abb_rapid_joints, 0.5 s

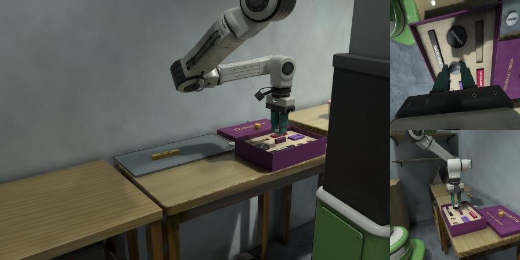R joints -31 54 106 119 -52 -95 -13, 560 -205 110, 0 1 -100, 98 21 0, 28. Torso joints 483. Base. Camera -523 523 535, 89 -33 -31, -36 -93 -2
MoveAbsJ [-31.3,54.4,105.8,118.9,-52.0,-95.4,-13.4], vmax, fine, tool0;
g_MoveTo 27.8;
Set_torso [483.4];
Set_base [0.0,0.0,0.0];

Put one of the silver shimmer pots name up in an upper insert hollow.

MoveAbsJ [-15.4,48.9,98.6,111.4,-48.9,-97.9,-18.6], vmax, fine, tool0;
g_MoveTo 25.2;
Set_base [0.2,-0.1,0.0];
